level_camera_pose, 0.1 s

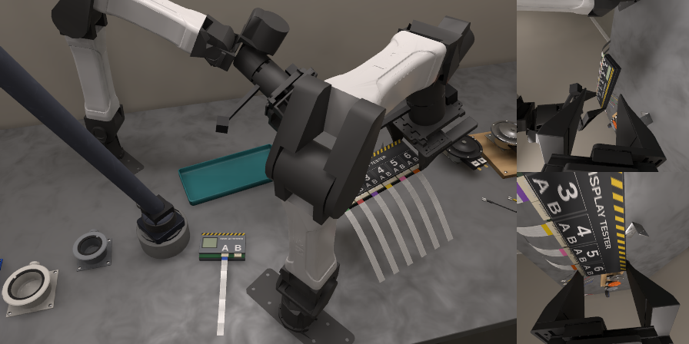R 279 499 535, 40 88 24, -43 -5 90, 70. L 75 472 542, 70 39 -60, -2 85 53, 54. Camera 675, 0 72 70, 100 0 0
R570625384540588524457495590070 L519618385570539440498585553054

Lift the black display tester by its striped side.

R568622385540588527452494588060
